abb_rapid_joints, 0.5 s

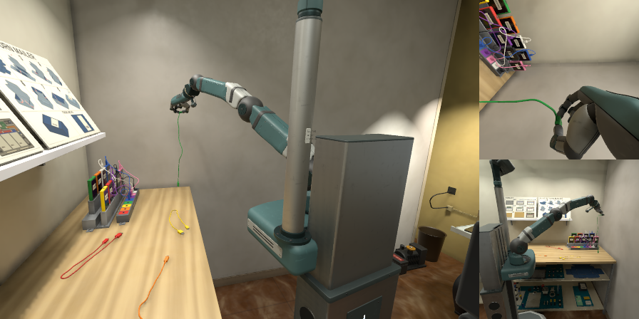R joints -20 49 28 43 -55, 823 251 481, 65 -29 -70, 49 86 10, 4, tips 13 33 107, 20 58 108, 7 45 63. Torso joints 650. Base. Camera -474 522 501, 88 -43 -20, -43 -90 3
MoveAbsJ [-19.5,48.8,27.9,43.2,-54.5], vmax, fine, tool0;
g_MoveTo 3.8;
Set_thumb [13.2,32.8,107.1];
Set_index [19.9,58.5,108.5];
Set_middle [6.6,44.7,62.8];
Set_torso [649.6];
Set_base [0.0,0.0,0.0];

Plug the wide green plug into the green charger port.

g_MoveTo 0.0;
Set_thumb [15.4,44.4,101.1];
Set_index [21.2,43.7,98.4];
Set_middle [6.6,44.7,62.7];
